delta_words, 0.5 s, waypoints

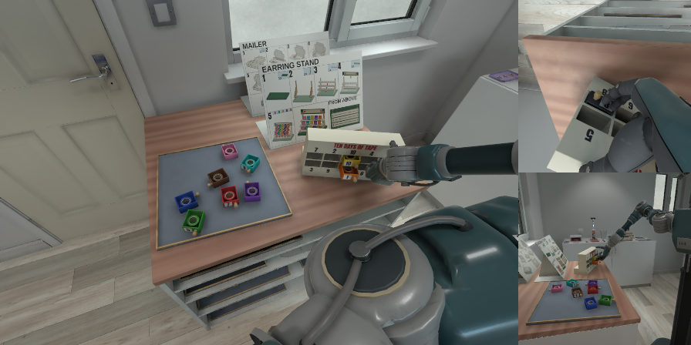R 381 484 492, 33 18 93, -2 98 -19, 84, tips 15 -3 124, 24 96 125, 6 95 126, -10 40 66, -21 39 59. Base. Head -50 48. Camera 1421, 0 74 67, 100 0 0

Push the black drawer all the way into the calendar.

R up 9 away 2 tipnear 10 ccw 1 tipleft 1 close 5t500503500i500498501m501499500r499500500l499500500 B500500500
